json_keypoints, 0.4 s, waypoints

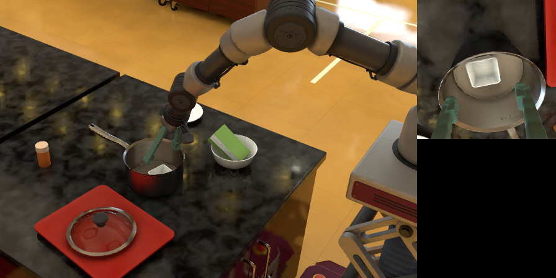R 683 228 114, 36 -8 -93, 21 98 0, 86. Camera -87 1182 1023, 44 -69 -57, -83 -56 3
{"arm": {"points": [640.5, 238.0, 226.2, 672.0, 176.6, 114.7, 694.4, 279.9, 114.2]}}

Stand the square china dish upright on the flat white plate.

{"arm": {"points": [647.1, 236.7, 136.4, 692.4, 172.1, 31.7, 715.2, 275.3, 31.2]}}
